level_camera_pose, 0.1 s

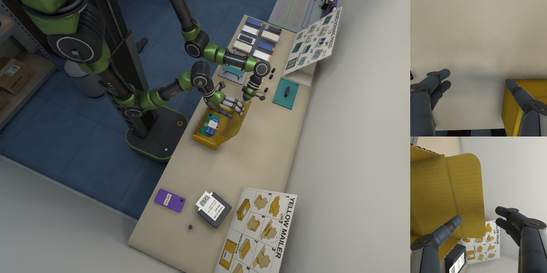R 189 758 401, 83 41 -38, 37 -91 -18, 59, tips 0 -39 145, 12 38 147, -12 38 147. L 295 965 577, 0 100 0, -52 0 -85, 100, tips 0 59 146, 12 -58 147, -12 -58 147. Base. Camera 1887, 7 93 36, 100 -8 0
R547689350583541462537409482059t500500500i500500500m500500500 L574741394500600500448500415100t500500500i500500500m500500500 B500500500

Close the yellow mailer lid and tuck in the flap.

R549690350583541462537409482058t500502500i500498500m500498500
